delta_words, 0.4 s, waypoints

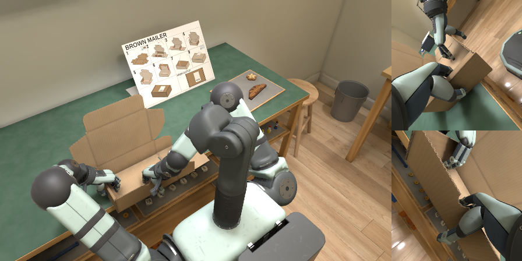R -144 939 678, 2 100 -1, -76 2 65, 76, tips 13 -8 103, 17 83 106, 3 80 104, -10 77 102. L -289 920 639, 0 100 -1, -80 0 -60, 22, tips 13 -26 103, 18 -60 105, 3 -61 106, -11 -61 102. Base. Camera 1753, 1 70 72, 100 -1 0

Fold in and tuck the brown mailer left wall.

R right 2 down 10 tipnear 2 tipright 2 close 1t500500500i500499500m500497502r500500500 L right 2 down 2 away 2 tipnear 1 close 15t502481493i499517496m500511497r500503499 B500500500
